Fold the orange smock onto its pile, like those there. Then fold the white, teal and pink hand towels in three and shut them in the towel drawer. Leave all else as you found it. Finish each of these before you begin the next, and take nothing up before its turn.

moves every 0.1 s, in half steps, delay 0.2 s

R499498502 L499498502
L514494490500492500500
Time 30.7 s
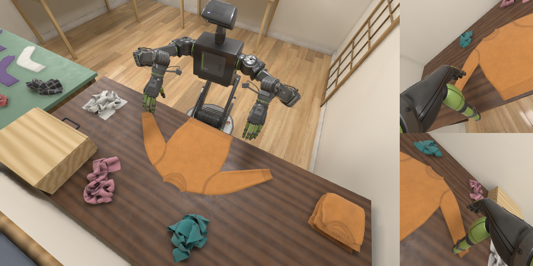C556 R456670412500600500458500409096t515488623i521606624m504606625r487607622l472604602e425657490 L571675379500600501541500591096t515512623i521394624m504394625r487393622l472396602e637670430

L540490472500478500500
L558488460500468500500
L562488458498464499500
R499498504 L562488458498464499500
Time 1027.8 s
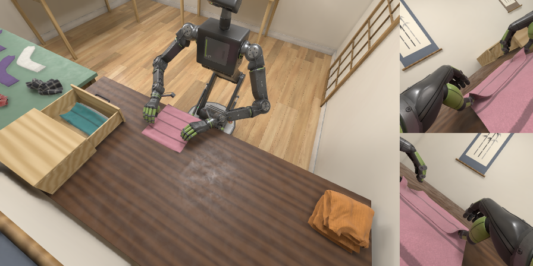C556 R443710413492566426492425434031t515524624i520570625m504569625r487570621l472572609e440703540 L492711387436567463558574533031t515476624i521431625m504430625r487430622l473428609e608700440

R508494513503502500500t500494500i501506500m500507500r500507500l500507500 L508496513504498498500t500506500i500494500m500495500r500494500l500494500
R515492523508504499500t500493500i501507500m500508500 L514494525503494495500t500507500i500493500m500493500r500493500l500492500
R519492531508506499500l500506500 L515490530503494495500
R519492531508506499500 L515490530505494493500i500497500r500497500l500497500
R519490531513506499500r500501500 L516490529507494490500
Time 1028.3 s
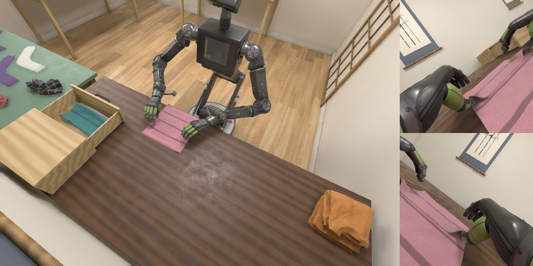C556 R445710417490569429490428431043t515518624i521576625m504576625r487577621l472578609e439702543 L494710391438569462559572536043t515482624i521424625m504424625r487424622l473421609e610701441

R517488532517506497500 L515490530510494485500t500501500
R517488532520506497500 L516488533512494484500
R518488533520504497500 L516488533512494484500
R520488534520504497500 L517488534512494484500e503480482
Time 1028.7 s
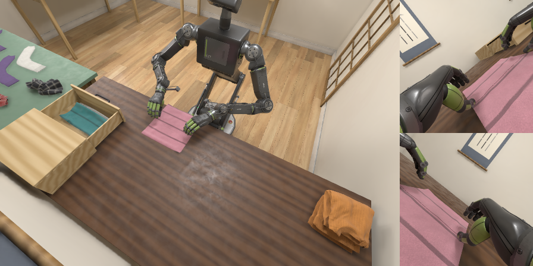C556 R448708423489576436486435425045t515517624i521577625m504577625r487577621l472579609e437701545 L497708397446576464563565543045t515483624i521424625m504423625r487423622l473420609e612700441

R520486534520506497500 L517488534510492483500e500480483
R520488534521506495500 L517490534510492483500e495486487
R520490534521506495500 L517490534512494484500
R520496537521506495500e488484489 L516494536514494483500
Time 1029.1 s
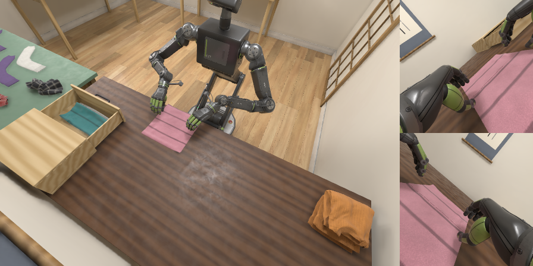C556 R453706432489586450480449416045t515517624i521577625m504577625r487577621l472579609e433696545 L502706405459586468568552552045t515483624i521424625m504423625r487423622l473420609e613695437

R520498537521508495500 L515498538514492483500
R522500538522510494500 L515502540516492482500
R523500536523508492500 L517502542516490482500
R523502536523508492500 L518502540514490483500
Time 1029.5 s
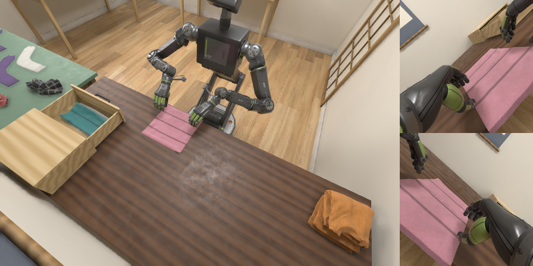C556 R457706439490592463474461411045t515517624i521577625m504577625r487577621l472579609e431694543 L505707412470592475570539560045t515483624i521424625m504423625r487423622l473420609e611695435

R525502537522510494500 L517502542514492483500
R525502537522510494500 L517502542516492482500
R522502535522508494500 L515504538514492483500
R514500522 L510502524510494490500
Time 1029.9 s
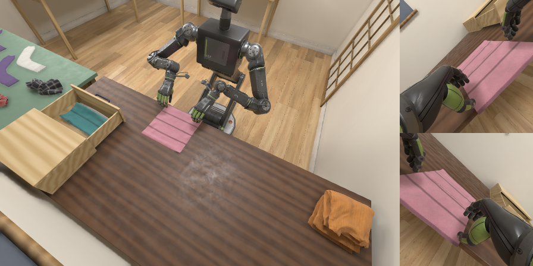C556 R463707449493598481465480408045t515517624i521577625m504577625r487577621l472579609e432694538 L510708422486598486569520569045t515483624i521424625m504423625r487423622l473420609e604695434

hold
hold
hold
hold
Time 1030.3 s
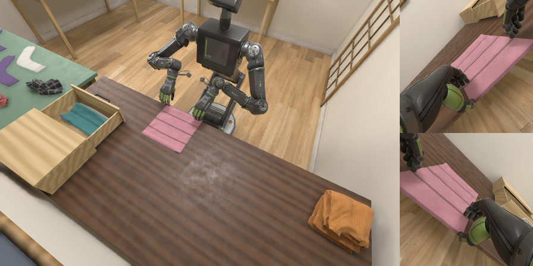C556 R464708452495599487463486408045t515517624i521577625m504577625r487577621l472579609e432694537 L511708425490599490568514572045t515483624i521424625m504423625r487423622l473420609e601695433

R497508500504502498500 L502508501501498498500
R494520501507506497500 L503518500505496496500
R494522501507506497500 L503522500506494495500
R494520501504506498500 L503520500502494497500
R498514503493504503500 L503514502495494504500
